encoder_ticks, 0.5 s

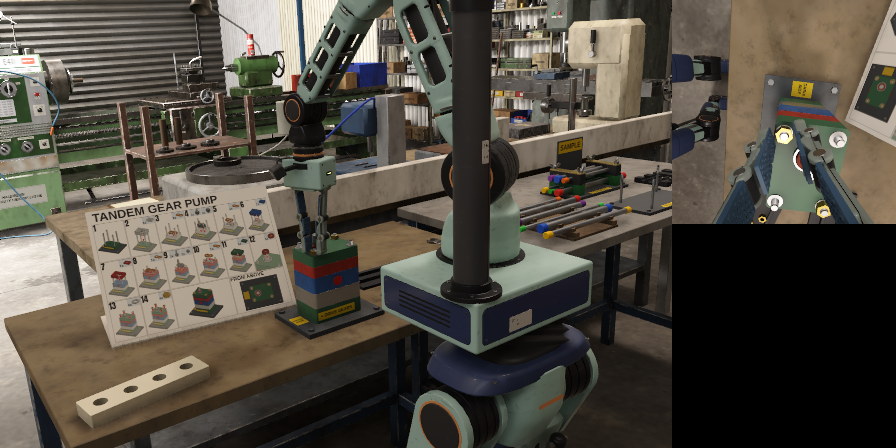R joints -27 17 -13 123 6 41 77, 403 102 192, 0 0 -100, 93 38 0, 24. Torso joints 426. Base. Camera -723 800 608, 80 -54 -27, -57 -82 -5
1745,2239,1900,3449,2118,2512,2927,24,426,0,0,2048

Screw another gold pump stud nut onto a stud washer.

1765,2167,1894,3435,2089,2595,2851,24,425,0,0,2048
